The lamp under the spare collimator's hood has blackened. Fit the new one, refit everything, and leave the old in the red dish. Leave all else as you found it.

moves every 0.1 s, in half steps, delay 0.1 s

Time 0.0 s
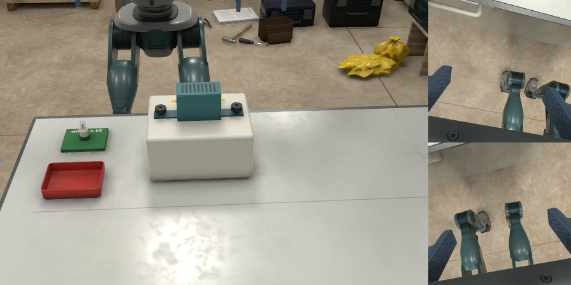C536 R425632587500600500400500494110e356590613 L532635583500600501400500494110e568592647

hold
B503501500
B511505500
B521511500
B531516500
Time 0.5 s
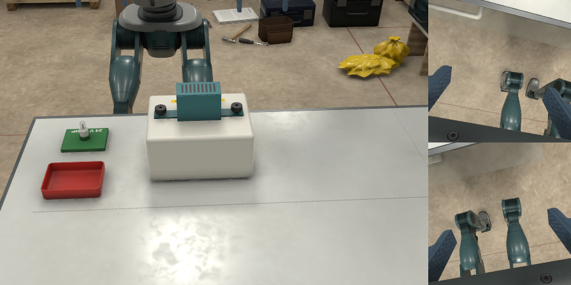C536 R427632582500600500400500494110e359590609 L534635578500600500400500494110e571592642

B540520501
B547524501
B553527500
B557528500
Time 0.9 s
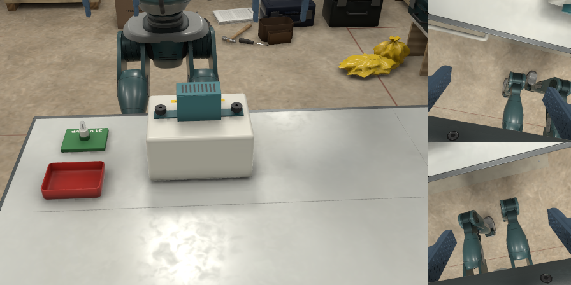C536 R439632563500600500400500494110e370590589 L546635559500600501400500494110e582592623

B557528501
B556528501
B553527501
B549525500
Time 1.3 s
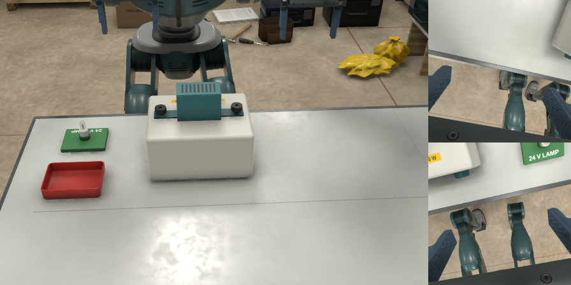C536 R453632538500600500400500494110e384590565 L560635535500600501400500494110e596592599

B543521500
B535517500
B526513501
B516508500
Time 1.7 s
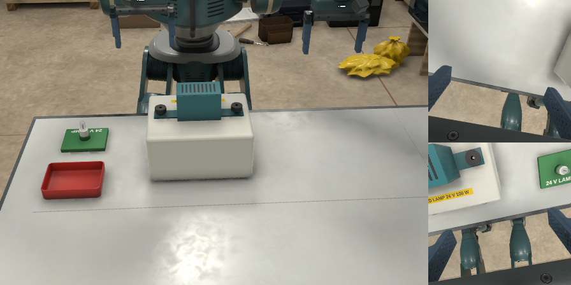C536 R462632522500600500400500494110e394590549 L569635519500600501400500494110e605592583

hold
hold
hold
hold
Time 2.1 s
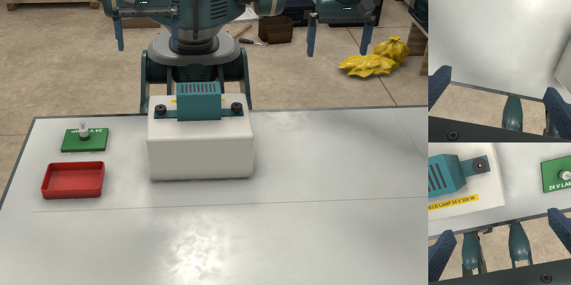C536 R462632522500600500400500494110e394590548 L569635518500600501400500494110e606592582

hold
hold
R501502497 L496500500
R504510489 L473506495
R507518481500500500487 L446514489500500500490
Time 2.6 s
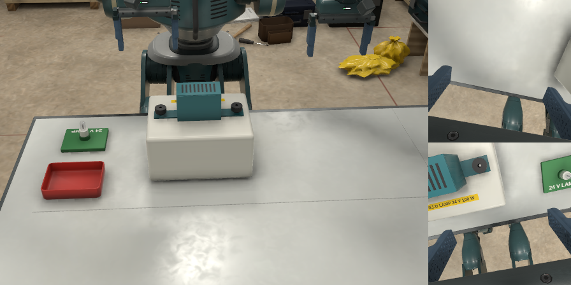C536 R463632521500600500400500494110e395591547 L569635518500600501400500494110e605592581

R507522474 L422520482
R509524473500500500477 L405522479500500500481e454478451
R509524473 L398524478e446476448
R507524474500500500482 L396524477498500501478e441482446
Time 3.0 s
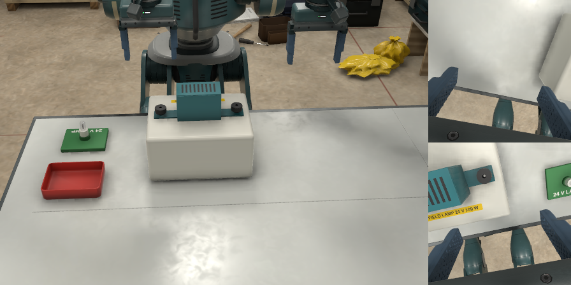C536 R465637516500600500400500494084e397593544 L551639514501600501400501494087e595588570

R507522474 L400524477e439488447
R509522473500500500482 L400524477500500500477e433492448
R509524473 L403522478e432496451
R507524474499500498471 L411520481499502503473e437500457
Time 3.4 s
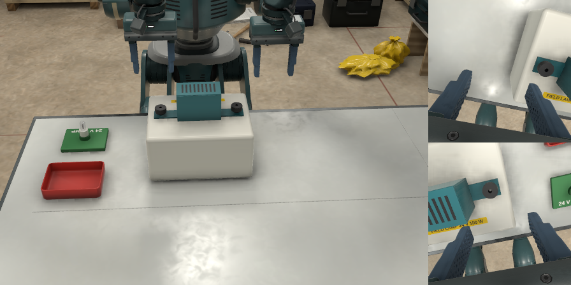C536 R466642510500600501400500494058e401596541 L528645509501600500400501494056e580586559

R509520478 L433516486
R507516481498500501500 L454512491
R504510489 L478504495
L493500499
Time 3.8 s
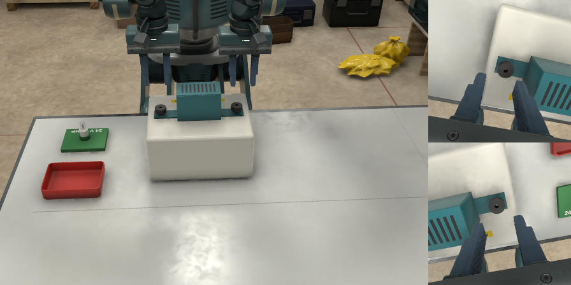C536 R468646505500600500400500494033e403597540 L515648506500600500400500495034e572586554

L500500500
hold
R502504499 L500504500
R504522500 L496520506
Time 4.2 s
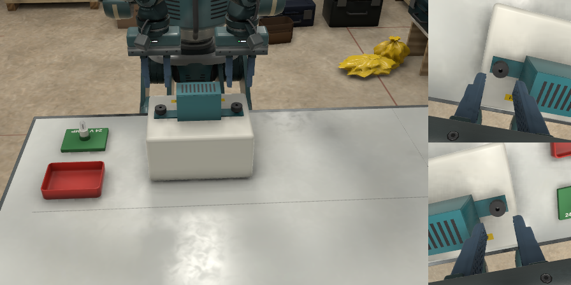C536 R468647505500600500400500494033e403598540 L515648506500600500400500495034e572587554

R505546502 L494542512
R503564501 L497560508
R500568500 L499566503e499518489
R500556500 L500556500
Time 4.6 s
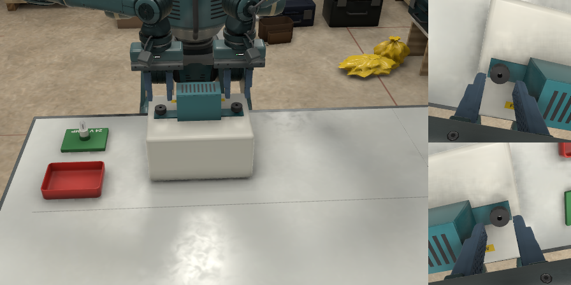C536 R469659505500600500400500494033e402603538 L514660507500600500400500494034e573590552

R500538500 L498538501
R500518500 L500518500
hold
L500500500
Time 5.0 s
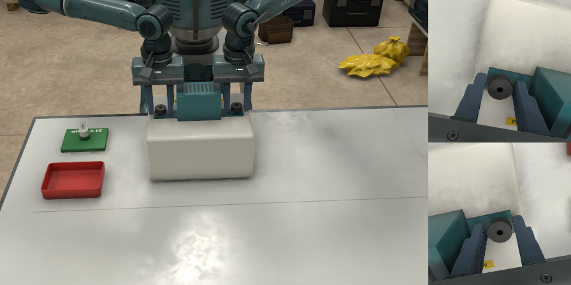C536 R469664505500600500400500494033e402605537 L514665507500600500400500495034e573592550

hold
R500500500500508500500 L500500500500506500500
R500500500500546500500e502488504 L500500500499536498500
R500500500500588500500 L500500500499570498500
R500498500499606498500 L500500500500584500500e509516496
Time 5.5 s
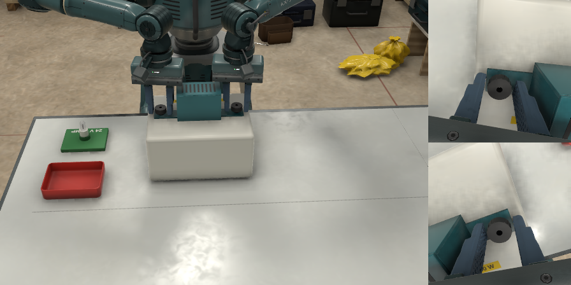C536 R469664505500600500404500528033e402604538 L514665507500600500402500521034e574594550

R500498500499610498500 L500500500500586500500
R500500500500610500500e504482505 L500500500499588498500
R500500500502610499500 L500500500500588500500
R500500500500608500500e507480505 L500500500500588500500e505512497
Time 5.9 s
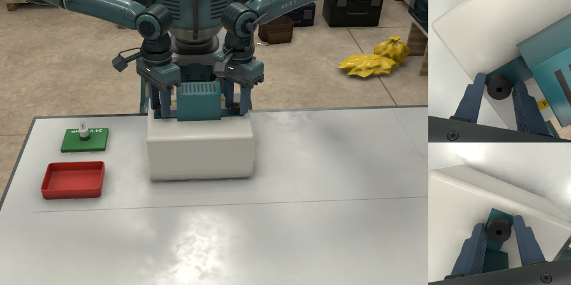C536 R469664505500600500456500590033e403600538 L514665507500600500436500577034e575598549

R499500498500610500500 L500500500499588498500
R500500500500608500500 L500500500499586498500
R500500500500608500500e508478507 L500502500500586500500e505514496
R500500500500610500500 L500500500500588500500
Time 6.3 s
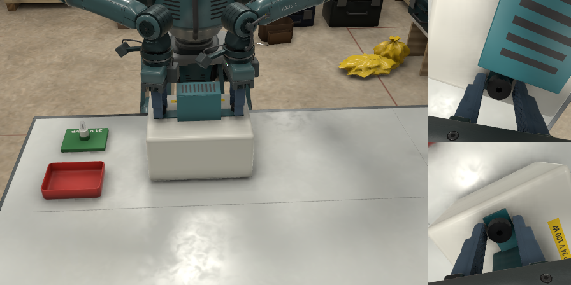C536 R469664505500600500537500593033e405596540 L514665507500600500498500600034e576601548

R502498499499608498500 L500498500500586500500
R500500500500608500500e511476508 L500500500500586500500e503512496
R500500500500608500500 L500500500500588500500
R500500500498610501500 L500502500499588498500
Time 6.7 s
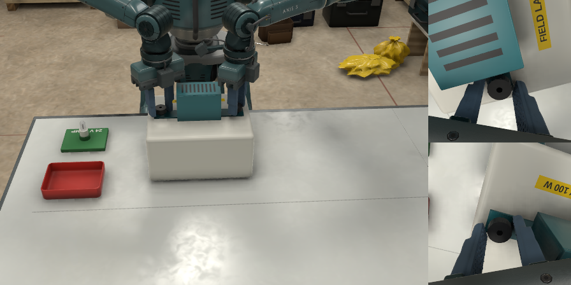C536 R469664505500600500593500536033e407591541 L514665507499600500560500580034e577604547

R500500500500608500500 L500502500499586498500e501510497
R500500500500610500500e517472512 L500500500500588500500
R500500500500608500500 L500498500500588500500
R500500500500610500500e511484508 L500500500500588500500
